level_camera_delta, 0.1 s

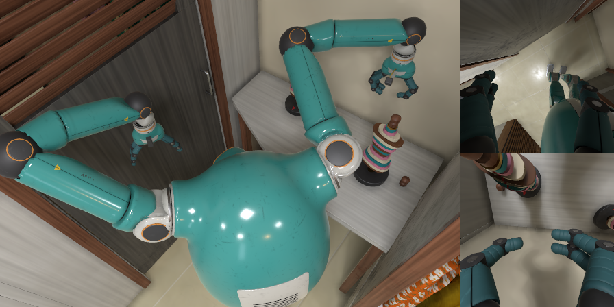R 431 818 750, 6 100 0, -83 5 56, 40, tips 0 -29 130, 12 28 131, -12 28 130. L -324 836 584, -9 100 4, 96 8 28, 126, tips 0 75 145, 12 -74 147, -12 -74 147. Base. Camera 1113, -9 82 56, 99 10 0

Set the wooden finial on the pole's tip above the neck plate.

R500500500500500500525t500482514i500520514m500520514 L500500500 B500500500
